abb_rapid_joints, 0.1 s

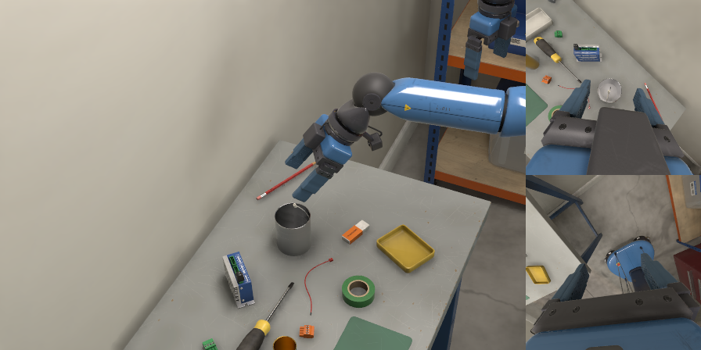R joints -26 18 97 0 -115 -136, 488 -17 215, 1 0 -100, -32 -95 0, 94. L joints 14 30 64 -16 -58 25, 710 425 183, 51 36 -78, 57 -82 0, 80. Torso joints 845. Camera 218 1340 1191, 38 -61 -69, -88 -47 -7
T_ROB_R: MoveAbsJ [-26.0,18.3,97.0,0.0,-114.9,-135.6], vmax, fine, tool0;
T_ROB_R: g_MoveTo 94.0;
T_ROB_L: MoveAbsJ [14.0,29.7,64.3,-15.6,-58.0,25.1], vmax, fine, tool0;
T_ROB_L: g_MoveTo 80.2;
Set_torso [845.0];

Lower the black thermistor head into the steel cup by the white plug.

T_ROB_L: MoveAbsJ [13.1,25.8,75.2,-15.3,-65.1,24.0], vmax, fine, tool0;
T_ROB_L: g_MoveTo 80.8;
